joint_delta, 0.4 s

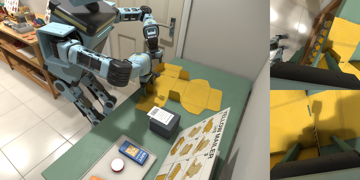R joints 112 19 -107 105 -109 75 -79, 454 -46 16, 15 -3 -99, -17 -98 0, 108. L joints 110 55 -105 122 -115 69 -27, 446 233 27, 19 -3 -98, 97 -17 20, 70. Torso joints 402. Base. Camera 626 -886 715, -23 74 -64, 96 29 0

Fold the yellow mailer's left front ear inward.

R491496492490496496499501 L509393529371610539449501 B500500500
